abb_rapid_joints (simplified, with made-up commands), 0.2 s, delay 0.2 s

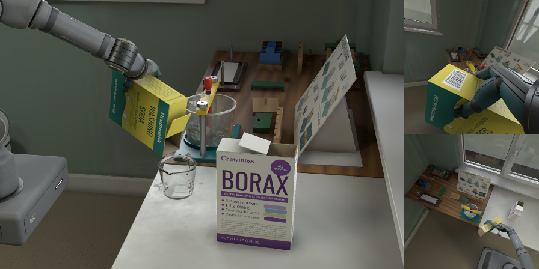R joints -64 3 -36 120 -107 -46 121, 335 330 271, -38 47 -80, 66 74 12, 61, tips 12 -5 104, 21 73 108, 3 64 106. Torso joints 540. Base. Camera 743 -1123 821, -15 89 -42, 99 16 -1
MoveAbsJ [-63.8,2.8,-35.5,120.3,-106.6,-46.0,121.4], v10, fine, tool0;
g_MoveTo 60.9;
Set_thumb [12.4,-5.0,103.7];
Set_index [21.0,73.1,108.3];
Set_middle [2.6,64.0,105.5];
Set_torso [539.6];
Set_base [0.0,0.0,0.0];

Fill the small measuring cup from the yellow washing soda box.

MoveAbsJ [-59.4,7.5,-38.2,116.1,-103.6,-56.9,121.9], v100, fine, tool0;
g_MoveTo 45.9;
Set_thumb [14.0,10.8,104.7];
Set_index [20.3,67.6,108.7];
Set_middle [3.5,52.9,102.3];
Set_base [0.0,-0.1,0.0];
